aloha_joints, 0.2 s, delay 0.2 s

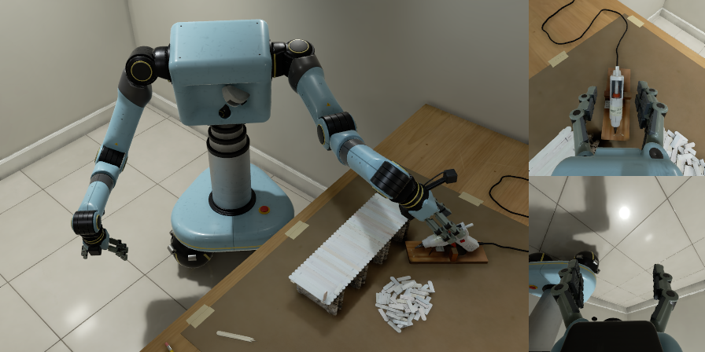R joints 27 26 89 25 -115 -1, 436 -406 455, -26 0 -96, 0 -100 0, 104. L joints 95 12 33 -44 -96 -115, 730 544 845, 2 74 -67, 100 -3 -1, 64. Torso joints 150. Camera 1551 58 1764, -75 4 -67, 6 100 -1
[1.650, 0.213, 0.570, -0.774, -1.668, -2.001, 0.62, 0.469, 0.446, 1.549, 0.439, -2.009, -0.010, 1.00, 0.150]

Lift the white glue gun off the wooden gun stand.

[1.649, 0.214, 0.588, -0.772, -1.674, -2.007, 0.62, 0.474, 0.447, 1.553, 0.441, -2.018, -0.008, 1.00, 0.142]
